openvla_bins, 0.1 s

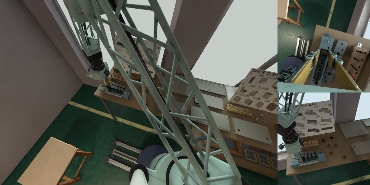R -276 -46 879, 0 54 84, 20 -82 53, 40. Base. Camera 781, 0 -55 -84

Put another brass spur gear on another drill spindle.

128 126 124 128 128 128 58 128 128 128
